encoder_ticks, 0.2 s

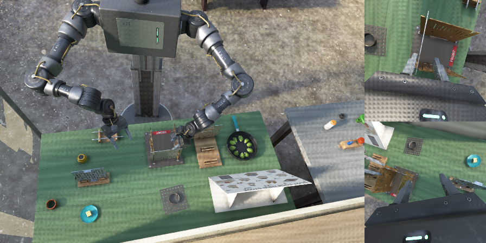R joints 74 26 -81 106 -63 -32 -66, 573 -56 317, 43 38 -82, 66 -75 0, 70. L joints 81 40 -117 97 -36 0 -115, 514 202 184, 8 -41 -91, -98 -20 0, 40. Torso joints 944. Base. Camera 1062 110 1460, -48 9 -87, -1 99 11
2889,2345,1128,3249,1331,1683,1303,70,2973,2499,718,3154,1644,2043,742,40,944,0,0,2048

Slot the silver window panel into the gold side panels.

2889,2345,1128,3250,1331,1683,1303,70,2993,2596,706,3220,1636,2048,701,40,944,0,0,2048
